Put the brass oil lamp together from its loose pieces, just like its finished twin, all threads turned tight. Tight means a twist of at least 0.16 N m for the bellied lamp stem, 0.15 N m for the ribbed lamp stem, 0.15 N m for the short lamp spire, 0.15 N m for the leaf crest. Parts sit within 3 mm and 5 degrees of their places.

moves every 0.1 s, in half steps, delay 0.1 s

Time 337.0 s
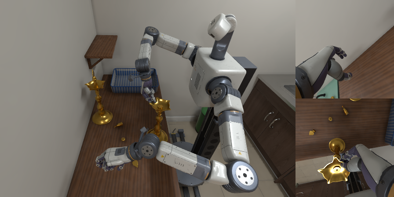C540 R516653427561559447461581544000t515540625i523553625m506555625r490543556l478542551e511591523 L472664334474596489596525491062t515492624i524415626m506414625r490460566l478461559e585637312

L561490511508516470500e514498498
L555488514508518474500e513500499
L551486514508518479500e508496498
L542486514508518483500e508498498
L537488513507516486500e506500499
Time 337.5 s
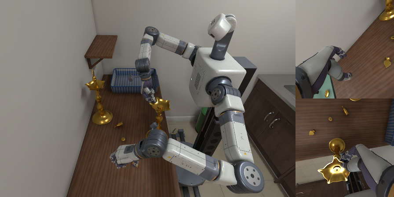C540 R516653427561559447461581544000t515540625i523553625m506555625r490543556l478542551e511591523 L487661338495600498597505476062t515492624i524415626m506414625r490460566l478461559e589637312

L527490510504512489500e506502499
Rm499492496 L519494507503508492500
hold
hold
hold
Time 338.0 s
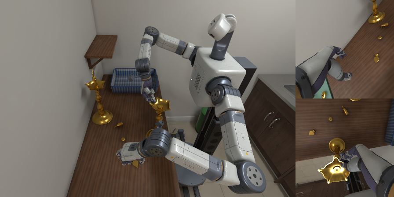C540 R516653427561559447461581544000t514540625i523553625m505555625r490543556l478542551e511591523 L491660339500600500595500470062t515492624i524415626m506414625r490460566l478461559e589636311

R498500501502500499500t502511496i499494498m500495498
Rt500501500i500499500m500499500 L501500502
Rt500498500i500502500m500502500
Rt500497500i500504500m500504500
Rt501491499i501512501m500510500r500499502l500500502
Rt501490499i500509500r500498504
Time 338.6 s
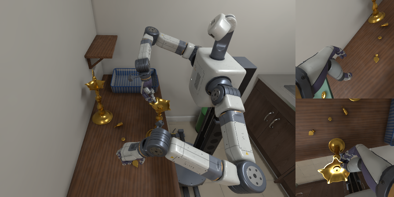C540 R516653427561559447461580545004t514537625i523555626m505556625r490543556l478542551e511591522 L491660339500600500596500470062t515492624i524415626m506414625r490460566l478461559e589636311

Rt501493499m501504500r501497505l501498505
Rt500498500i500501499r500499506l500499503
Rt500501500l501497504
Rr500500504l501499503
hold
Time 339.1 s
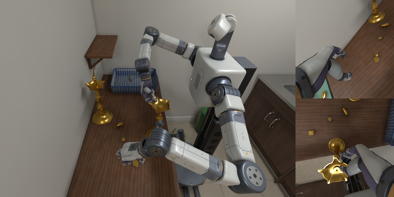C540 R516653427561559447461581544019t515529624i524563625m506563625r490541563l478539557e511591522 L491660339500600500596500470062t515492624i524415626m506414625r490460566l478461559e589636311

R498498501r500500502l500500502
R494494505
R484486512l500500501
R475480523
R467472533499496503500
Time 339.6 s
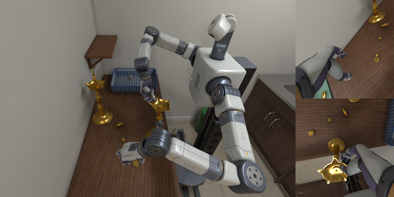C540 R514651429561559447461581544019t515530624i524563625m506563625r490541566l479539559e511590525 L491660339500600500596500470062t515492624i524415626m506414625r490460566l478461559e589636311

R468474548499488507500
R474484563496474515500e518492551
R481496577492460521500e524496564
R488506587490450527500
R493510594488444532500
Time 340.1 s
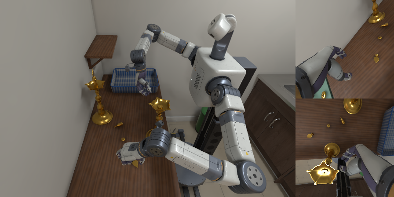C540 R507647445564565459443576531019t515530624i524563625m506563625r490541566l479539559e516590539 L491660339500600500596500470062t515492624i524415626m506414625r490460566l478461559e589636311

R496512595488442532500
R496512595488442532500
R496512595491442533500e556524586
R496512595491442533500e564524585
R496512595490442531500e573528585
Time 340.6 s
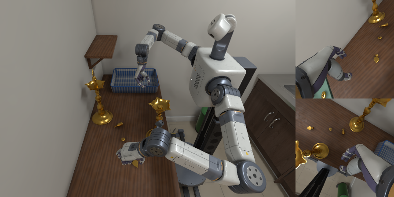C540 R506651471557580484418556487019t515530624i524563625m506563625r490541566l479539559e530597563 L491660339500600500596500470062t515492624i524415626m506414625r490460566l478461559e589636311

R499512596488442532500
R499514596488442532500
R498514598488442532500
R498512598490442531500
R499512598491442533500
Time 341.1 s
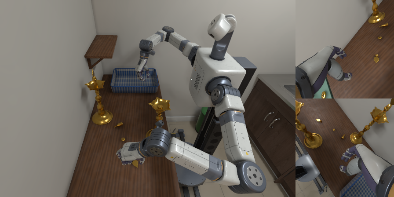C540 R504655497536593500425529441019t515530624i524563625m506563625r490541566l479539559e553607582 L491660339500600500596500470062t515492624i524415626m506414625r490460566l478461559e589636311

R499514598489442534500
R499514596490444531500
R497514597490444531500
R496512581492452526500
R498508556495466518500
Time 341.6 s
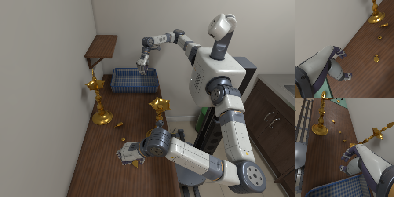C540 R503658520510600503455507411019t515530624i524563625m506563625r490541566l479539559e573612589 L491660339500600500596500470062t515492624i524415626m506414625r490460566l478461559e589636311

R499504531496480511500
R499502512
R499502503501498502500
hold
R500500500
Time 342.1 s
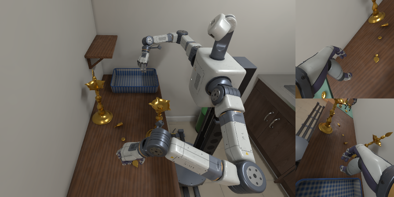C540 R502659528500600501470501405019t515530624i524563625m506563625r490541566l479539559e578613590 L491660339500600500596500470062t515492624i524415626m506414625r490460566l478461559e589636311

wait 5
R502500499
hold
hold
hold
B500502496
B500510484
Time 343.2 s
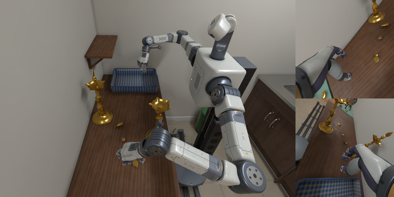C540 R503659528500600501470501405019t515530624i524563625m506563625r490541566l479539559e578613590 L491660339500600500596500470062t515492624i524415626m506414625r490460566l478461559e589636311

B500521467
B499532451
B498538441
B497541436
L499500498 B495538440
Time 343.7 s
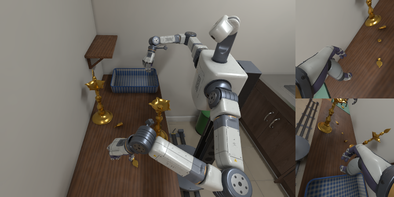C540 R517659529500600501455501411019t515530624i524563625m506563625r490541566l479539559e605613577 L476660345500600500590500456062t515492624i524415626m506414625r490460566l478461559e565636301

B494532449
B494522463
B497511481
hold
hold
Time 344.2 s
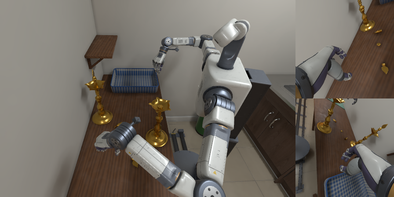C540 R532659528500600501443501418019t515530624i524563625m506563625r490541566l479539559e622613566 L465660352500600500583500444062t515492624i524415626m506414625r490460566l478461559e550636297

hold
R500500500
hold
hold
hold
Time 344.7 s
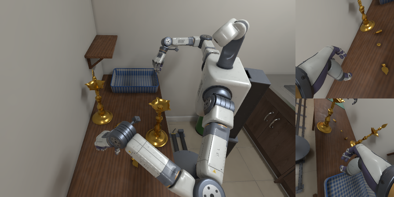C540 R531659529500600501443501418019t515530624i524563625m506563625r490541566l479539559e622613566 L465660352500600500583500444062t515492624i524415626m506414625r490460566l478461559e551636297

hold
hold
hold
L497508512502502499500t500494500i500508500m500508500
L495518531505504496500i500510500m500510500
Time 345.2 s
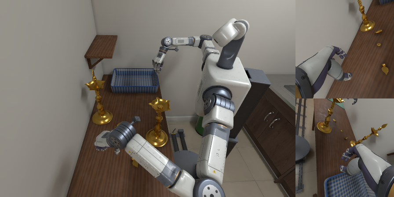C540 R531659529500600501443501418019t515530624i524563625m506563625r490541566l479539559e622613566 L465660352500600500583500444062t515492624i524415626m506414625r490460566l478461559e550637297

L490536558507506492500i500504500m500505500
L484550583508510489500t500496500i500504500m500504500
L481562600512512488500t500496500
L480564607514514487500t500496500
L481564606514514487500t500493499i500504499m500504499
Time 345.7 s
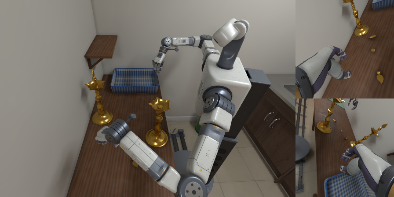C540 R531659529500600501443501418019t515530624i524563625m506563625r490541566l479539559e622613566 L462672372509599508578498437045t515484624i524424626m506424625r490460566l478461559e538651310

L482564608513512490500t500498500i500501500m500501500
L481564606513512490500i500499500
L482564608515512489500i500498500
L481562606514514487500m500499500
L481566606514514487500
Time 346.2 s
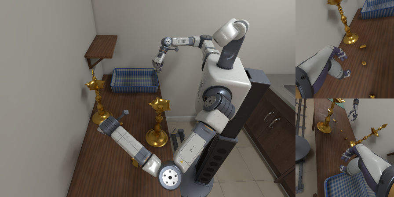C540 R531659529500600501443501418019t515530624i524563625m506563625r490541566l479539559e622613566 L458688400522596518569497428041t515481624i524425625m506425625r490460566l478461559e527664331

L480564604513512490500
L481564606513512490500
R500500500 L481564606512512488500
L482564603513512490500
L489562589511510490500
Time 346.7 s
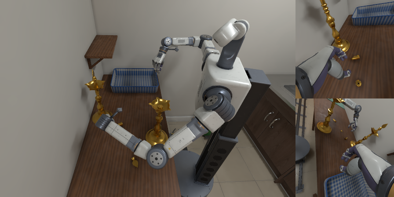C540 R531659529500600501443501418019t515530624i524563625m506563625r490541566l479539559e622613566 L453705428536590525560498420042t515481624i524425625m506425625r490460566l478461559e518668357

L497558570508506494500
L504548542
L510536522502502499500
L510524506
L506512504
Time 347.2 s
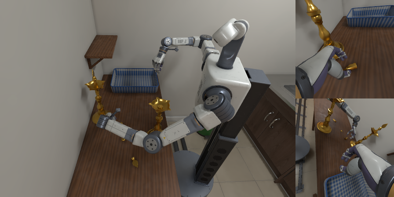C540 R531659529500600501443501418019t515530624i524563625m506563625r490541566l479539559e622613566 L454717442541587527556500417042t515481624i524424625m506425625r490460566l478461559e517669369

hold
L500500500
hold
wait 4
L500502500
L503506501
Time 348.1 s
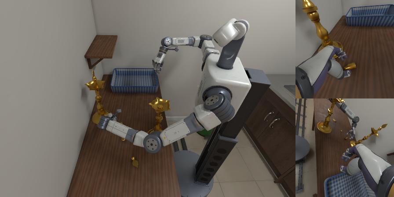C540 R531659529500600501443501418019t515530624i524563625m506563625r490541566l479539559e622613566 L455718442541587528556500417042t515481624i524424625m506425625r490460566l478461559e518670369

L505510502
L506512504
L506510504
L506510504
L504510505
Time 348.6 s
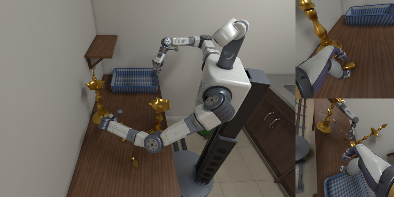C540 R531659529500600501443501418019t515530624i524563625m506563625r490541566l479539559e622613566 L456720442541587528556500417042t515481624i524424625m506425625r490460566l478461559e519671369

L504512505
L505512502
L505510502
L504508505
L504510505
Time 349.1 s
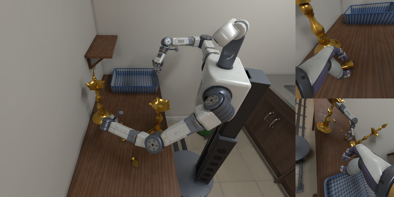C540 R531659529500600501443501418019t515530624i524563625m506563625r490541566l479539559e622613566 L457723443541587528556500417042t515481624i524424625m506425625r490460566l478461559e520672370

L506512504
L505512502
L504510503
hold
L501502502
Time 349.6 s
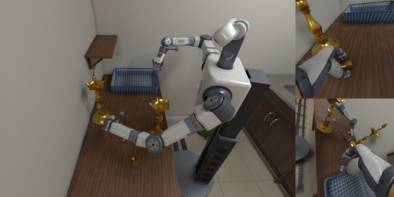C540 R531659529500600501443501418019t515530624i524563625m506563625r490541566l479539559e622613566 L458726444541587528556500417042t515481624i524424625m506425625r490460566l478461559e520673370

hold
hold
Lt500496500i500504500m500505500
hold
Lt500496500i500504500m500505500
Lt500496500i500504500m500505500
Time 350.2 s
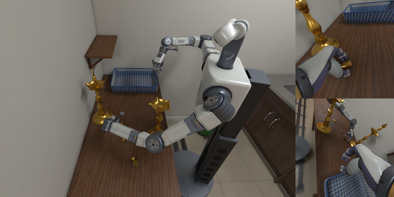C540 R531659529500600501443501418019t515530624i524563625m506563625r490541566l479539559e622613566 L458726444541587528556500417034t515478624i524428625m506429625r490460566l478461559e520673371

Li500504500m500505500
Lt500497500i500504500m500505500
Lt500497500i500504500m500505500
Lt500496500i500504500m500505500
Lt500496500i500504500m500505500
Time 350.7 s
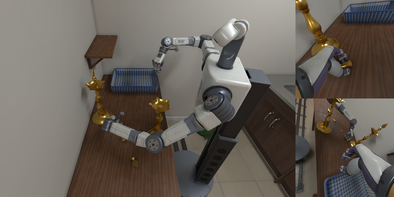C540 R531659529500600501443501418019t515530624i524563625m506563625r490541566l479539559e622613566 L458726444541587528556500417024t515474624i524434625m506436626r490460566l478461559e520673371

Lt500501500i500504500m500499500
Li500504500m500499499
Li500505500
Lt500492499i499502500m500505499
Lt501484496i499504498m499508498r500500497l501499498
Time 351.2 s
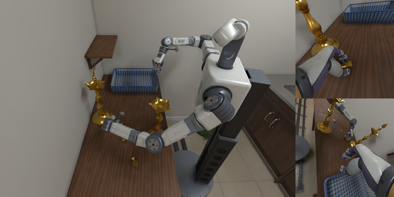C540 R531659529500600501443501418019t515530624i524563625m506563625r490541566l479539559e622613566 L458726444541587528556500417022t515475624i524439626m506437625r490460566l478461559e520673371

Li499503498
Li499505498r500500497l501499497
Lt501486496i499506498m500507497r500500497
Lr500500497l500500498
Lt501486496m500508497r500500497l500500498
Lt501485496i499507498r500500497l500500498
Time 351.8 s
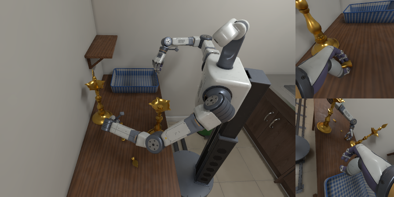C540 R531659529500600501443501418019t515530624i524563625m506563625r490541566l479539559e622613566 L458726444541587528556500417019t515472624i524438625m506437625r490460561l479460556e520673370

L500494500l500499498
L502484499t501484496r500499497l500499498
L504464498502502504500m500509497l500499498
L507446497503504507500t501483495l500499498
L521428492508514516500t501482495i499508498m500510496r499499499
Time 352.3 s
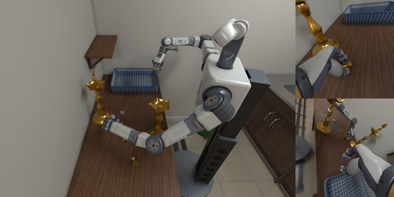C540 R531659529500600501443501418019t515530624i524563625m506563625r490541566l479539559e622613566 L459723444540587527555501417019t515472624i524438625m506437625r490459557l479459552e521673369

L536420487514526524500t501481494i499509497
L550416483518534534500t502481494m499511495r499499499
L554414479521538539500i498508497r500498499
L558412477522542543500
R500500500 L558412477522542543500
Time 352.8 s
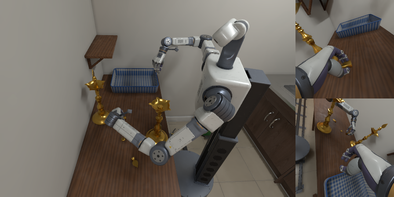C540 R531659529500600501443501418019t515530624i524563625m506563625r490541566l479539559e622613566 L469700440522592532528525407019t515472624i524439625m506438625r490457556l478458551e527676352

L558414477522542543500
L556414478522542543500
L556414478522542543500
L556416478523542540500
L556416478523542540500
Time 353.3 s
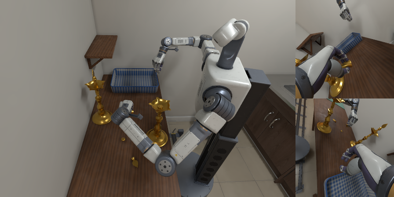C540 R531659529500600501443501418019t515530624i524563625m506563625r490541566l479539559e622613566 L483678435500589546479545413019t515472624i523438625m506438625r490457556l478458551e532675342

L556416478522542543500
L555416476522542543500
L553416477522542543500
L553416477522542543500
L553418477522542543500
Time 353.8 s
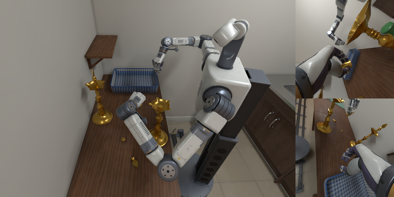C540 R531659529500600501443501418019t515530624i524563625m506563625r490541566l479539559e622613566 L497656429488575565433542439019t515472624i523438625m506438625r490457556l478458551e531673338

L557430475521542541500
L564444472521542541500
L578466468522542543500t500481494
L585488464522540543500
L578504468519536535500
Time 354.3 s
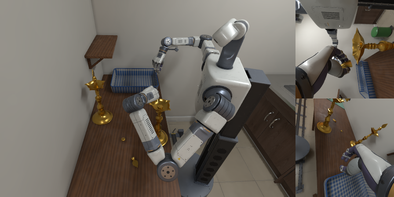C540 R531660529500600501443501418019t515530624i524563625m506563625r490541566l479539559e622613566 L515641422490556582405518476019t515472624i523438625m506438625r490457556l478458551e533673336

L563514475515530528500
L539522484510520517500
L519526493
L504520498501502502500
L500512500
